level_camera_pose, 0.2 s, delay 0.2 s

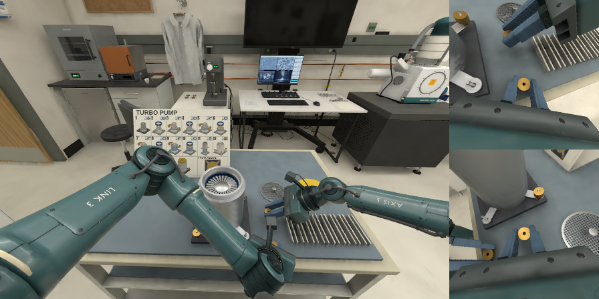R 148 492 353, -68 70 20, 27 -1 96, 22. L 144 520 257, 36 70 62, 86 1 -50, 24. Base. Head 11 34. Camera 549, 0 57 82, 100 0 0
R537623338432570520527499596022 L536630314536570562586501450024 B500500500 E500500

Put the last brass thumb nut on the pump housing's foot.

R537623338431570520527499596000 L536630314536570562586501450000
